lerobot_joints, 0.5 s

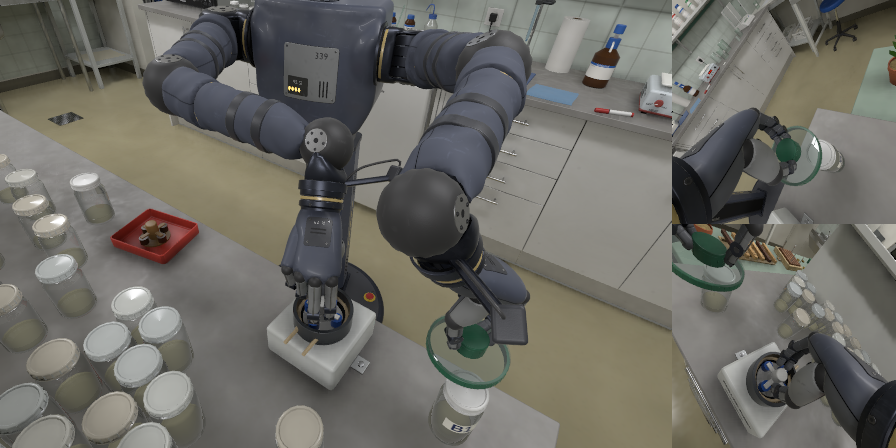R joints 89 -10 -91 65 -125 74 -110, 589 181 102, 0 0 -100, 98 18 0, 28, tips 15 25 124, 24 67 125, 6 68 125, -10 42 57, -22 41 52. L joints 107 23 -127 45 97 -109 136, 627 377 156, 0 0 -100, 56 -83 0, 30, tips 14 -24 124, 23 -69 125, 5 -68 125, -10 -43 55, -22 -42 51. Torso joints 721. Base. Camera 931 272 535, -76 -18 -63, -27 96 5
{"right_j1.pos": 88.8, "right_j2.pos": -10.2, "right_j3.pos": -91.0, "right_j4.pos": 65.2, "right_j5.pos": -125.3, "right_j6.pos": 74.3, "right_j7.pos": -109.9, "right_grip.pos": 29, "right_thumb_x.pos": 14.6, "right_thumb_y.pos": 24.7, "right_thumb_z.pos": 124.0, "right_index_x.pos": 23.5, "right_index_y.pos": 67.0, "right_index_z.pos": 125.0, "right_middle_x.pos": 5.5, "right_middle_y.pos": 68.0, "right_middle_z.pos": 124.9, "right_ring_x.pos": -9.9, "right_ring_y.pos": 42.0, "right_ring_z.pos": 56.6, "right_little_x.pos": -21.9, "right_little_y.pos": 41.2, "right_little_z.pos": 51.5, "left_j1.pos": 106.7, "left_j2.pos": 23.2, "left_j3.pos": -127.0, "left_j4.pos": 44.9, "left_j5.pos": 97.5, "left_j6.pos": -108.6, "left_j7.pos": 136.0, "left_grip.pos": 31, "left_thumb_x.pos": 13.8, "left_thumb_y.pos": -24.0, "left_thumb_z.pos": 124.1, "left_index_x.pos": 22.8, "left_index_y.pos": -68.9, "left_index_z.pos": 125.2, "left_middle_x.pos": 5.4, "left_middle_y.pos": -68.2, "left_middle_z.pos": 125.2, "left_ring_x.pos": -9.8, "left_ring_y.pos": -43.1, "left_ring_z.pos": 55.5, "left_little_x.pos": -21.9, "left_little_y.pos": -42.0, "left_little_z.pos": 50.9, "t1.pos": 720.9, "forward.pos": 0.0, "left.pos": 0.0, "turn_left.pos": 0.0}

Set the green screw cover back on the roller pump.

{"right_j1.pos": 94.4, "right_j2.pos": -1.5, "right_j3.pos": -87.4, "right_j4.pos": 77.0, "right_j5.pos": -121.0, "right_j6.pos": 79.8, "right_j7.pos": -109.6, "right_grip.pos": 37, "right_thumb_x.pos": 14.7, "right_thumb_y.pos": 20.8, "right_thumb_z.pos": 123.9, "right_index_x.pos": 23.5, "right_index_y.pos": 71.1, "right_index_z.pos": 124.9, "right_middle_x.pos": 6.5, "right_middle_y.pos": 72.1, "right_middle_z.pos": 124.9, "right_ring_x.pos": -9.8, "right_ring_y.pos": 40.7, "right_ring_z.pos": 64.4, "right_little_x.pos": -21.6, "right_little_y.pos": 39.7, "right_little_z.pos": 57.8, "left_j1.pos": 107.5, "left_j2.pos": 21.5, "left_j3.pos": -124.1, "left_j4.pos": 51.1, "left_j5.pos": 99.1, "left_j6.pos": -111.0, "left_j7.pos": 144.1, "left_grip.pos": 16, "left_thumb_x.pos": 19.7, "left_thumb_y.pos": -67.1, "left_thumb_z.pos": 104.1, "left_index_x.pos": 20.1, "left_index_y.pos": -43.8, "left_index_z.pos": 115.3, "left_middle_x.pos": 5.3, "left_middle_y.pos": -46.8, "left_middle_z.pos": 115.7, "left_ring_x.pos": -10.0, "left_ring_y.pos": -42.9, "left_ring_z.pos": 55.6, "left_little_x.pos": -21.2, "left_little_y.pos": -41.2, "left_little_z.pos": 51.6, "t1.pos": 720.9, "forward.pos": -0.1, "left.pos": 0.0, "turn_left.pos": 0.0}
